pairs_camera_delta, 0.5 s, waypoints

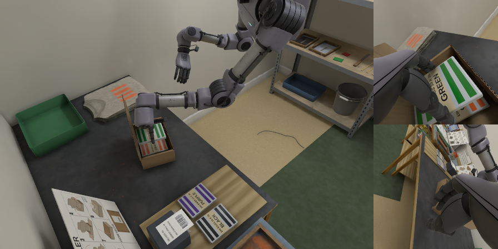R -24 -245 1392, -26 79 56, 21 61 -76, 26, tips 15 26 124, 22 67 125, 5 67 125, -13 67 122, -32 68 109. L -173 39 1214, 6 71 71, 31 66 -69, 96, tips 15 9 124, 26 -104 125, 5 -102 125, -16 -102 122, -38 -96 106. Base. Camera 978, -6 -71 -70

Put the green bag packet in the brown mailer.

R: position x=-1 y=+0 z=+0 rotation rx=-0.4 ry=-0.1 rz=+0.1 grip=+1 thumb thumb_x=+0 thumb_y=+0 thumb_z=+0 index index_x=+0 index_y=+0 index_z=+1 middle middle_x=+0 middle_y=+0 middle_z=+0 ring ring_x=+0 ring_y=+0 ring_z=+0 little little_x=+0 little_y=+0 little_z=+0 | L: position x=+3 y=+42 z=+42 rotation rx=+0.0 ry=+0.1 rz=+0.0 grip=-13 thumb thumb_x=+0 thumb_y=-24 thumb_z=+4 index index_x=-1 index_y=+12 index_z=+3 middle middle_x=+0 middle_y=+7 middle_z=+1 ring ring_x=+0 ring_y=+5 ring_z=+1 little little_x=+0 little_y=-1 little_z=+0 | base forward=+0 left=+0 turn_left=+0.0
